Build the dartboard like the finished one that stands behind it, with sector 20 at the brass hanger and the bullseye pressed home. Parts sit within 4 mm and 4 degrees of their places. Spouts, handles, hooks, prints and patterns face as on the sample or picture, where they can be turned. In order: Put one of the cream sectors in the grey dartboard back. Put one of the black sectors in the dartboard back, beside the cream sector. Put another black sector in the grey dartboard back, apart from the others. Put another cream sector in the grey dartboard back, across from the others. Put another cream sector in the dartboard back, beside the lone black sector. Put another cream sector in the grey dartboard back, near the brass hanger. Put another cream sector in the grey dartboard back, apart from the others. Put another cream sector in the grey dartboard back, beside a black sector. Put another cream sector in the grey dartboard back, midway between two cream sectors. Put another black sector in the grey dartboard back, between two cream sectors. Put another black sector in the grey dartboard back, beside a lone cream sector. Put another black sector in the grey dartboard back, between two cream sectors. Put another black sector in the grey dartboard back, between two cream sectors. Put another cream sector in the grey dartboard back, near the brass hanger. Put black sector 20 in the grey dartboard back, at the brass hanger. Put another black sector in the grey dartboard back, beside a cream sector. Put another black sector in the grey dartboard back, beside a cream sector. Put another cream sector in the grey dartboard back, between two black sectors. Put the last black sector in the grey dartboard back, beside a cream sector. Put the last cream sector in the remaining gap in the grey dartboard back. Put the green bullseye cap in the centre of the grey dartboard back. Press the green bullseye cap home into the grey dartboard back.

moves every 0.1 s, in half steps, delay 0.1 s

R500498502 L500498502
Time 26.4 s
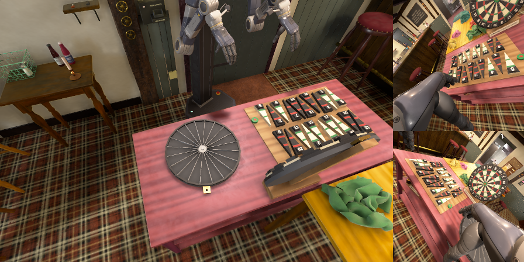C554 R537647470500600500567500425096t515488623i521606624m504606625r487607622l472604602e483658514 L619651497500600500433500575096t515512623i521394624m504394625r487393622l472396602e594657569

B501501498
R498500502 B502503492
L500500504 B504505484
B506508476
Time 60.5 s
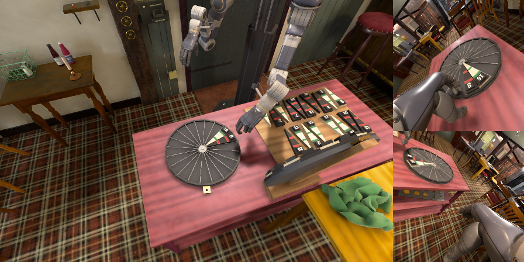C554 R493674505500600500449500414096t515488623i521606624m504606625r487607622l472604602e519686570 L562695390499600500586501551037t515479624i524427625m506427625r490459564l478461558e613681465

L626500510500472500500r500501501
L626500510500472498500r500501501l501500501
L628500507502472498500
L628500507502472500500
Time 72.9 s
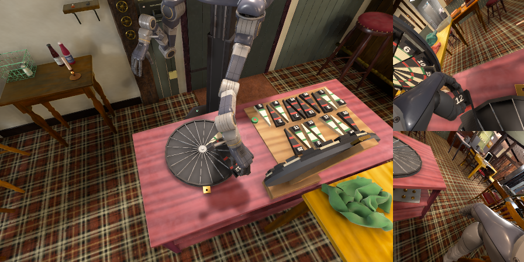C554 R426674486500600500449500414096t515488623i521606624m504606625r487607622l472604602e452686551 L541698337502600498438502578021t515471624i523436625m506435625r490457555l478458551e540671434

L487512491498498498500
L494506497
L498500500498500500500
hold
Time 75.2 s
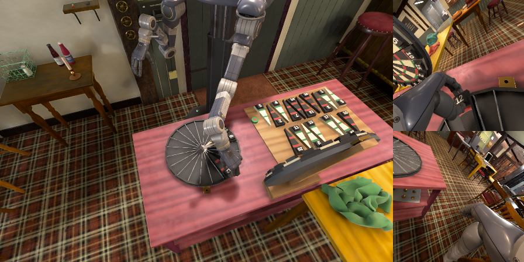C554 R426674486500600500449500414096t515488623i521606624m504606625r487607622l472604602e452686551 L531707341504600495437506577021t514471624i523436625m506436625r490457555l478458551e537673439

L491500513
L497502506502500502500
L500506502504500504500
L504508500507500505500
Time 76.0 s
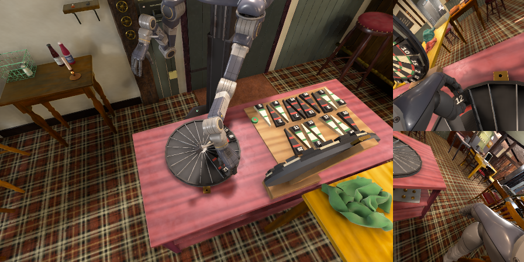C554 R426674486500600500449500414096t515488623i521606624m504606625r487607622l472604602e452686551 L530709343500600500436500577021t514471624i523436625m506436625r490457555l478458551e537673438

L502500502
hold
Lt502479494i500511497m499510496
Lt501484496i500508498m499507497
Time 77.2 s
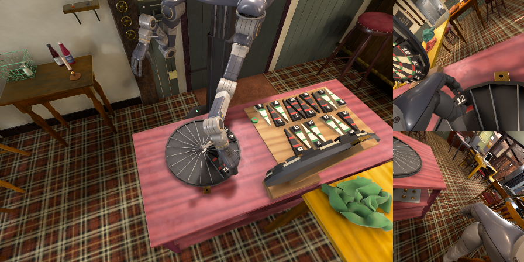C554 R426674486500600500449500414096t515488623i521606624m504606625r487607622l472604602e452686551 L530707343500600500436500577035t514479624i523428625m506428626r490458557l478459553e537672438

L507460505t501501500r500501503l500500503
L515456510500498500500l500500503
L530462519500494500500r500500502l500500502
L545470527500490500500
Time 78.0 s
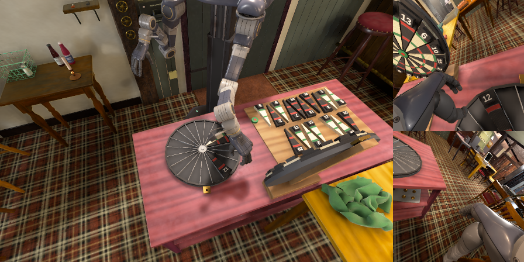C554 R426674486500600500449500414096t515488623i521606624m504606625r487607622l472604602e452686551 L548695353500600499428500569040t515481624i523426625m506425626r490459564l478460559e542678443

L608500564502478500500
L608500564500478500500
L608500566500480500500
L608500566500480500500
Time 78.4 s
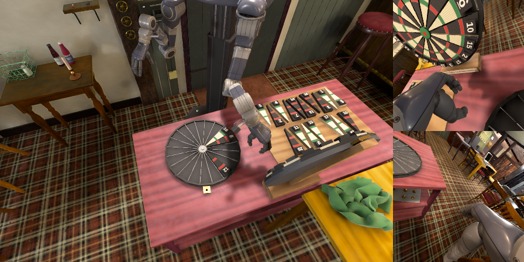C554 R426674486500600500449500414096t515488623i521606624m504606625r487607622l472604602e452686551 L572695367499600500418500557040t515481624i523426625m506425626r490459566l478461559e549684451

L608500564502478500500
L608498564502478498500
L608498564500478498500
L608500564500478500500
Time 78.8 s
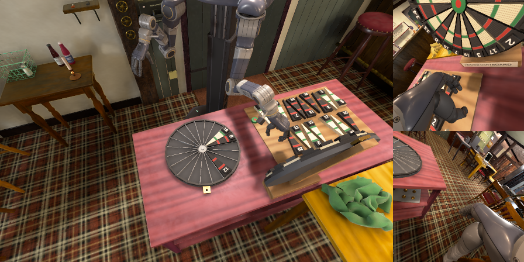C554 R426674486500600500449500414096t515488623i521606624m504606625r487607622l472604602e452686551 L596695381500600500409500542040t515481624i523426625m506425626r490459566l478461559e554686456

L608500566500480500500
L608500566500480498500
L608500564500478498500
L608500564500478500500
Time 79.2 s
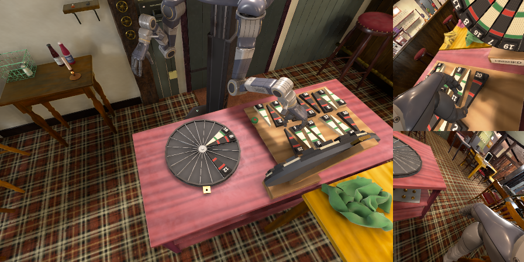C554 R426674486500600500449500414096t515488623i521606624m504606625r487607622l472604602e452686551 L618695393500600500404500529040t515481624i523426625m506425626r490459566l478461559e557686456

L608500564502480500500
L608498564502480500500
L608498566500478498500
L606500566500478498500
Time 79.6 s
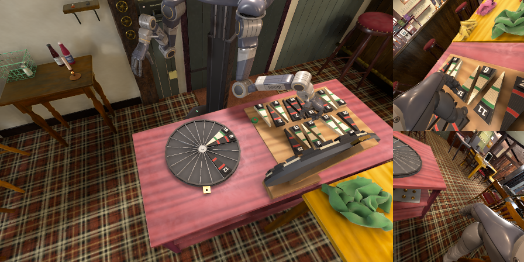C554 R426674486500600500449500414096t515488623i521606624m504606625r487607622l472604602e452686551 L645695409499600500401499511040t515481624i523426625m506425626r490459566l478461559e566683448

L606500566500478498500
L608498564500478498500
L608498564500480498500
L608500564500480498500
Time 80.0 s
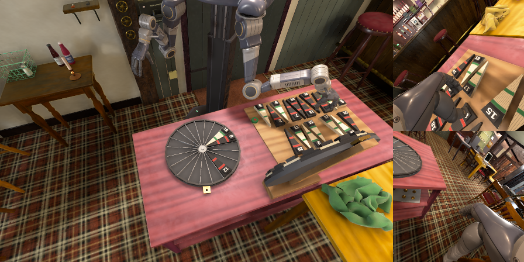C554 R426674486500600500449500414096t515488623i521606624m504606625r487607622l472604602e452686551 L667695421499600500400499496040t515481624i523426625m506425626r490459566l478461559e575679442

L608502564500478498500
L606506564500478498500
L595514557500482498500
L582520549500484498500
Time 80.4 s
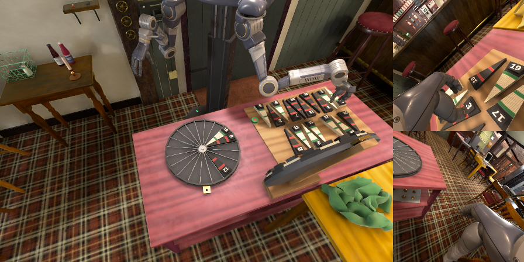C554 R427674486500600500449500414096t515488623i521606624m504606625r487607622l472604602e452686551 L691696435499600500402499480040t515481624i523426625m506425626r490459566l478461559e592670439

L565524539500486498500
L550528528500490498500
L532526518500494498500
L517518510502496498500
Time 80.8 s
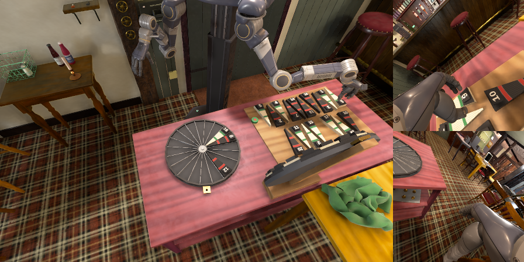C554 R427674486500600500449500414096t515488623i521606624m504606625r487607622l472604602e452686551 L707702445499600500405499470040t515481624i523426625m506425626r490459566l478461559e606663443

L507508505
L502502502
hold
hold
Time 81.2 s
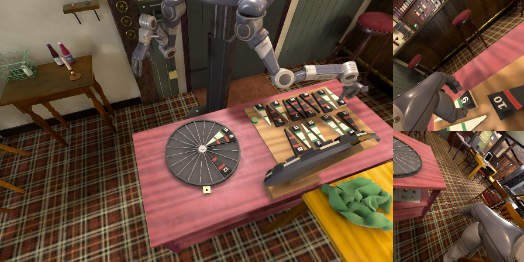C554 R427674486500600500449500414096t515488623i521606624m504606625r487607622l472604602e452686551 L709705446500600500405500469040t515481624i523426625m506425626r490459566l478461559e607663444

L498498502
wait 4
L498498502
L496498502
hold
hold
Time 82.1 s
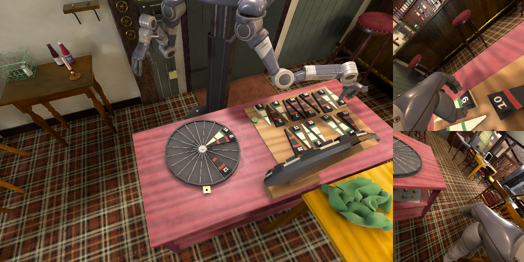C554 R427674486500600500449500414096t515488623i521606624m504606625r487607622l472604602e452686551 L709705446500600500405500469040t515481624i523426625m506425626r490459566l478461559e606663443

hold
L500504500
L500512498498500500500
L500516498
L498518500
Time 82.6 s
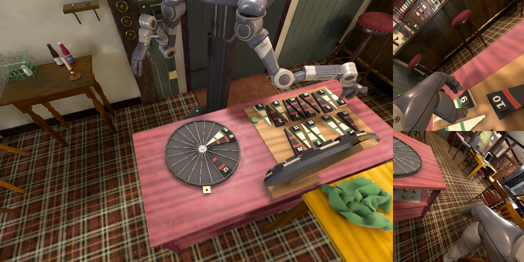C554 R427674486500600500449500414096t515488623i521606624m504606625r487607622l472604602e452686551 L709706445500600500405500469040t515481624i523426625m506425626r490459566l478461559e606664444

L498516502
L500512502
L500506502
L498502502
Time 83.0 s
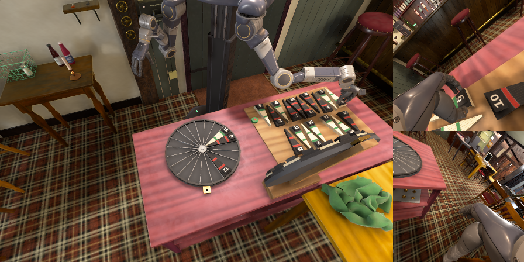C554 R427674486500600500449500414096t515488623i521606624m504606625r487607622l472604602e452686551 L709710445500600500405500469040t515481624i523426625m506425626r490459566l478461559e606664444

hold
hold
hold
Lt500495500i500505500m500505500
hold
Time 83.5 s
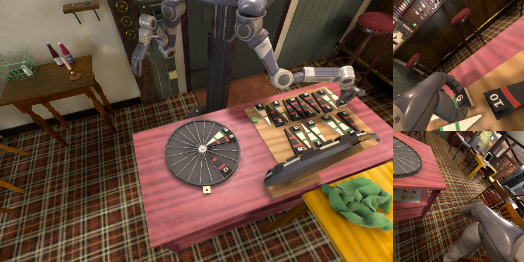C554 R427674486500600500449500414096t515488623i521606624m504606625r487607622l472604602e452686551 L709710445500600500405500469039t515480624i523426625m506426626r490459566l478461559e606664444

Lt500495500i500505500m500505500
Lt500496500i500505500m500505500
Lt500496500i500505500m500505500
Lt500499500i500501500m500501500
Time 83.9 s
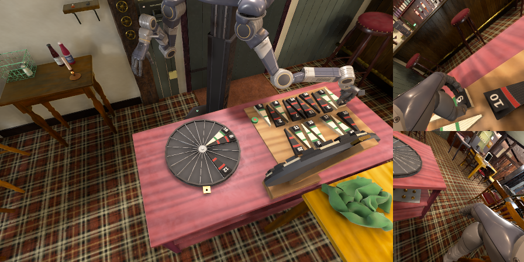C554 R427674486500600500449500414096t515488623i521606624m504606625r487607622l472604602e452686551 L709710445500600500405500469029t515476625i523433626m506432626r490459566l478461559e606664445

Lt500491498i500503499m500503498r500500499
Lt501482495i499507498m500507497r500500497l501499497
Lt502476493i499511497m500511496
Lr500500497
L498494502t502477493i499512497m499512496r500500497l501500498
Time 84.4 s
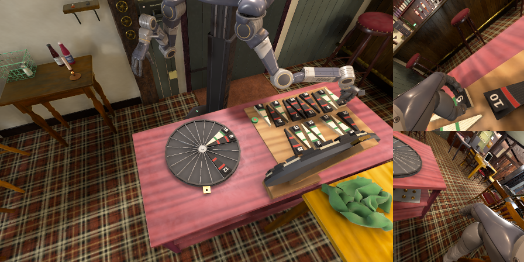C554 R427674486500600500449500414096t515488623i521606624m504606625r487607622l472604602e452686551 L709710445500600500405500469027t515474624i523432625m506432625r490459563l479460557e606664444

L498490502l500500498
L500482502r500500497l500500498
L500472502
L496466500r499500497l500499498
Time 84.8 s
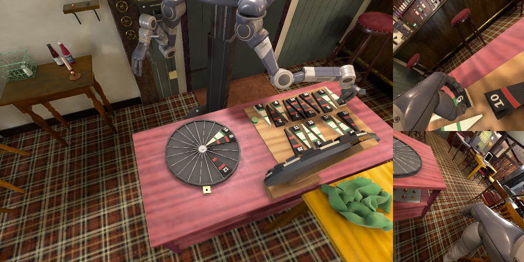C554 R427674486500600500449500414096t515488623i521606624m504606625r487607622l472604602e452686551 L709708445500600500405500469026t515474624i524433625m506433625r491460560l479460554e606664444

L492466497
L483468490500504500500
L472470483500506500500r500499498l500499498
L459474477500508500500
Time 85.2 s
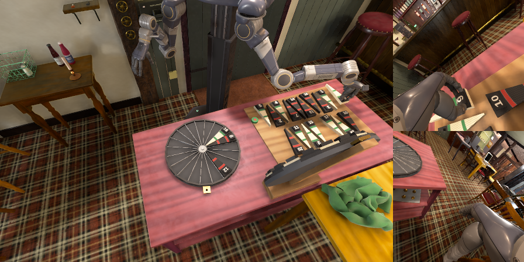C554 R427674486500600500449500414096t515488623i521606624m504606625r487607622l472604602e452686551 L706700443500600500404500470026t515474624i524433625m506433625r490460558l478459553e603664441

L446478468500512500500
L446482468500512502500r500498499
L457484475500510502500
L470488481500508500500
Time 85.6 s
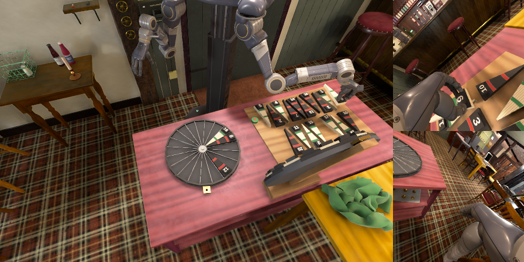C554 R426674486500600500449500414096t515488623i521606624m504606625r487607622l472604602e452686551 L695696436500600500402500478026t515474624i524433625m506433625r490458556l478458551e595669439

L481492490
L489494495500502502500
L496496498
hold
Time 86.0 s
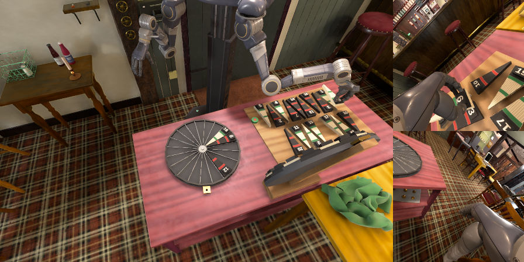C554 R427674486500600500449500414096t515488623i521606624m504606625r487607622l472604602e452686551 L692695434500600500402500481026t515474624i524433625m506433625r490457556l478458551e593670439

hold
L492498499498502500500
L483498494498504500500
L470498483500506500500
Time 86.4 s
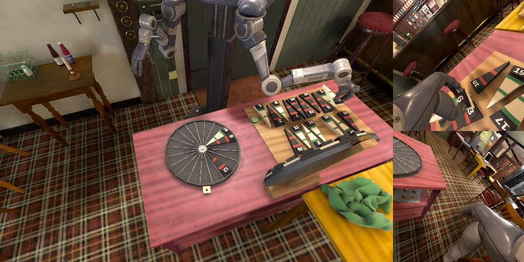C554 R427674486500600500449500414096t515488623i521606624m504606625r487607622l472604602e452686551 L690695433499600500402499482026t515474624i524433625m506433625r490457556l478458551e592670439

L457498475500510500500
L439498463500514500500
L422498455500518500500
L407498446500520500500
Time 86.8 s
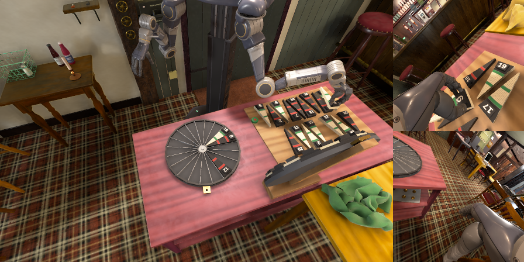C554 R427674486500600500449500414096t515488623i521606624m504606625r487607622l472604602e452686551 L681695427499600500401499489026t515474624i524433625m506433625r490457556l478458551e585674439

L396498440500522500500
L390498438500524500500
L390500438498526502500
L390500440498526502500
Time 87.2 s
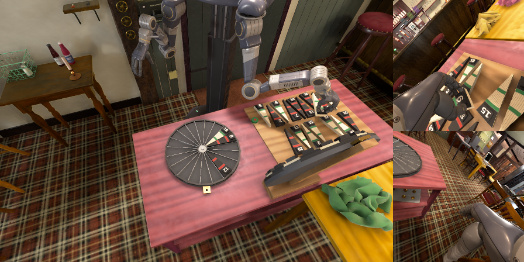C554 R426674486500600500449500414096t515488623i521606624m504606625r487607622l472604602e452686551 L656694412501600500400501509026t515474624i524433625m506433625r490457556l478458551e568682447

L389498442500524502500
L387498447500524502500
L385498447500526502500
L383500449500526502500
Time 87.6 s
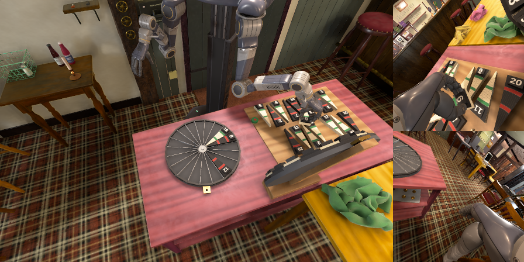C554 R426674486500600500449500414096t515488623i521606624m504606625r487607622l472604602e452686551 L630694400500600500404500528026t515474624i524433625m506433625r490457556l478458551e559686455

L384500451500524502500
L384498453498524502500
L382498457498526500500t503477493i498512496m500511496
L383498461500526500500
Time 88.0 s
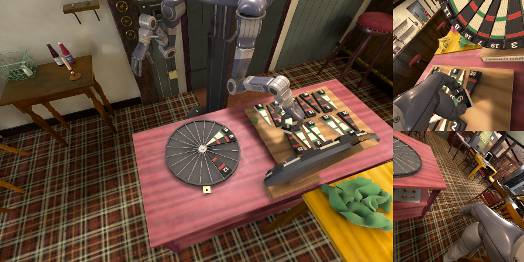C554 R426674486500600500449500414096t515488623i521606624m504606625r487607622l472604602e452686551 L604694389500600500411500546026t515474624i524433625m506433625r490457556l478458551e555688461

L381500464500524502500
L379500466500524502500
L379498468500526502500
L380498472500526502500
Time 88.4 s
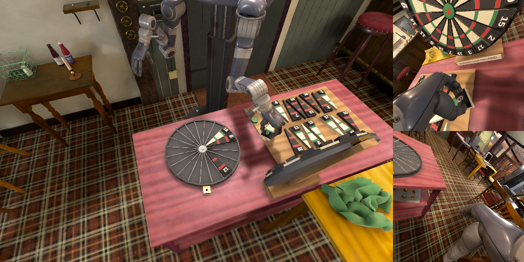C554 R426674486500600500449500414096t515488623i521606624m504606625r487607622l472604602e452686551 L580694382500600500420500561026t516474624i523433625m506433625r490457556l478458551e553688462

L378498476500524500500
L377498478500524500500
L377498480500526502500
L377498482500526502500
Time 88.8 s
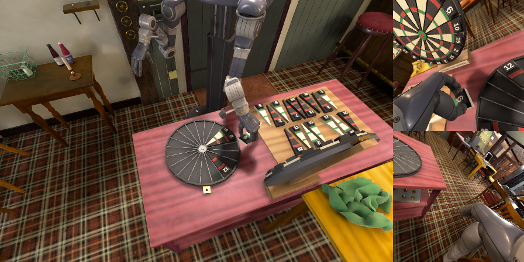C554 R426674486500600500449500414096t515488623i521606624m504606625r487607622l472604602e452686551 L548694376500600500436500576026t516474624i523433625m506433625r490457556l478458551e547686459

L376498486498524502500
L376498488498524502500
L376498490500524500500
L376498492500524500500
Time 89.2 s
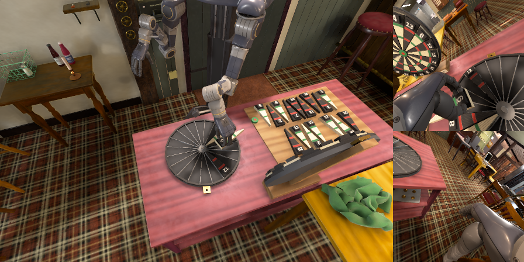C554 R426674486500600500449500414096t515488623i521606624m504606625r487607622l472604602e452686551 L520694372500600500451500587026t516474624i523433625m506433625r490457556l478458551e539682454

L376498492500524502500
L377498494498524502500
L377498496498524500500
L375500498500524502500
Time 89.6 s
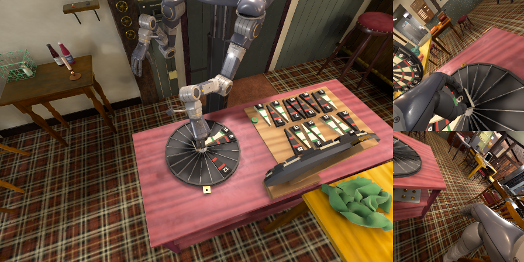C554 R426674486500600500449500414096t515488623i521606624m504606625r487607622l472604602e452686551 L492694371500600500468500595026t516474624i523433625m506433625r490457556l478458551e529676449

L377502500500524502500
L391508499498522502500
L405512499498520504500
L426516501498516504500
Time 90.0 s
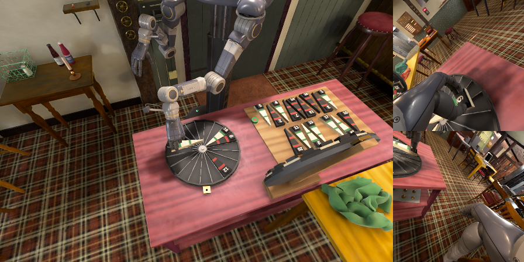C554 R426674486500600500449500414096t515488623i521606624m504606625r487607622l472604602e452686551 L468695371500600500483500599026t516474624i523433625m506433625r490457556l478458551e521669446

L448518500498510504500
L468516500500506504500
L482512500500504504500
L492506499
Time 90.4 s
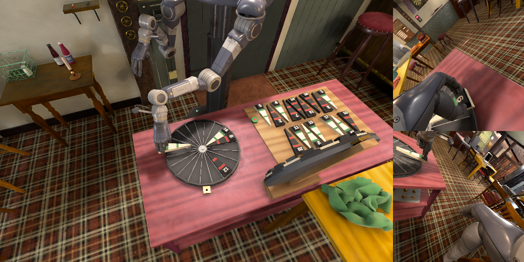C554 R426674486500600500449500414096t515488623i521606624m504606625r487607622l472604602e452686551 L455699371498600500492500600026t516474624i523433625m506433625r490457556l478458551e516664445

Lt501477493i499512497
L502498502
hold
hold
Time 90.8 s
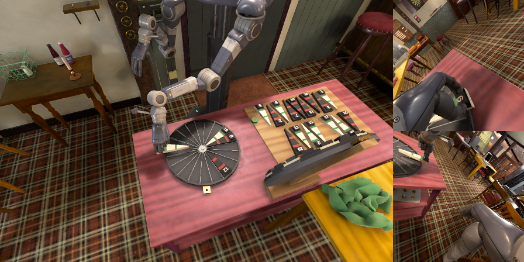C554 R426674486500600500449500414096t515488623i521606624m504606625r487607622l472604602e452686551 L453700371497600500493500600026t515474624i523433625m506433625r490457556l478458551e515663445

hold
hold
L504498500500502500500
L506498499
hold
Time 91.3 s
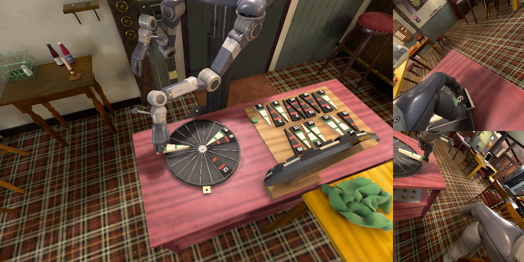C554 R426674486500600500449500414096t515488623i521606624m504606625r487607622l472604602e452686551 L453700371497600500494500600026t515474624i524433625m506433625r490457556l478458551e516664445

hold
hold
L504502502498498502500
L504504504499498506500
L504508504500500504500
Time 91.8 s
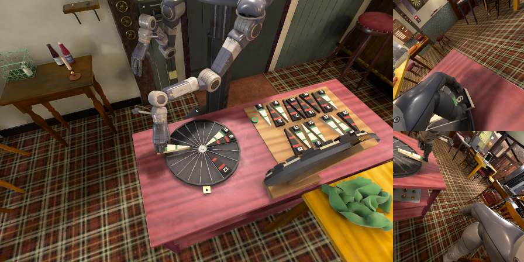C554 R426674486500600500449500414096t515488623i521606624m504606625r487607622l472604602e452686551 L454701371495600499493500600026t515474624i524433625m506433625r490457556l478458551e516665446

L504514502
L504520500
L506520501
L514514502
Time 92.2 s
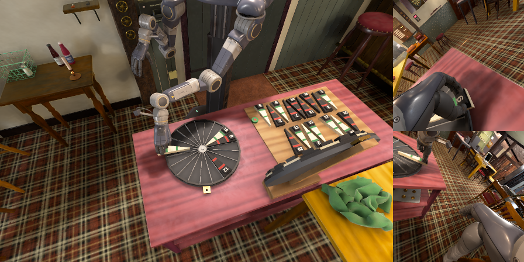C554 R426674486500600500449500414096t515488623i521606624m504606625r487607622l472604602e452686551 L454704371495600500493500600026t515474624i524433625m506433625r490457556l478458551e517665446

L522510501
L530506502
L535502504
L535500504
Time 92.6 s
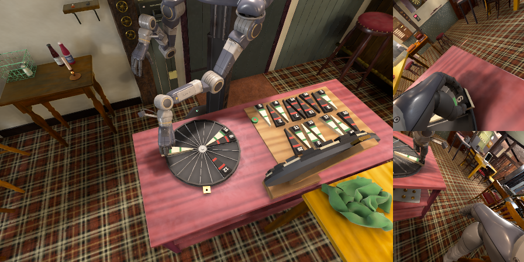C554 R426674486500600500449500414096t515488623i521606624m504606625r487607622l472604602e452686551 L460707371495600500493500600026t515474624i524433625m506433625r490457556l478458551e521670448

L530500502
L524500501
L516500502
L508502501500500496500
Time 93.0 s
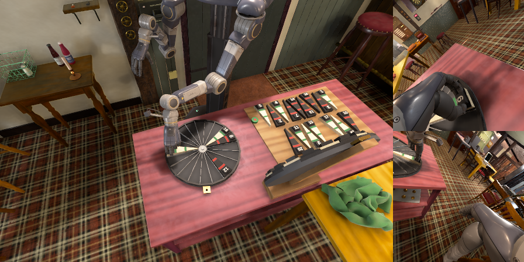C554 R426674486500600500449500414096t515488623i521606624m504606625r487607622l472604602e452686551 L465707372495600500493500600026t515474624i524433625m506433625r490457556l478458551e525673449

L502506500501500494500
L502508500501500494500
L502508500499500494500
L502506500499500494500
